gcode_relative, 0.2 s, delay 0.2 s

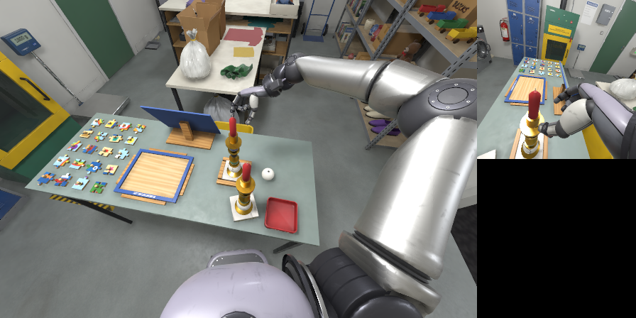R 518 -49 315, -43 38 -82, 67 74 0, 30, tips 12 10 105, 12 68 105, 5 37 62, -8 34 55. Base. Head -5 57. Camera 121 -8 680, 55 -5 -84, -9 -100 0

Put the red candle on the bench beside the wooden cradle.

G91 G1 X-11.8 Y10.0 Z-4.6 A0.0 B0.0 C0.0 S10.7
M100 (thumb) 0.6 6.2 -1.0
M100 (index) 0.5 -6.2 -1.0
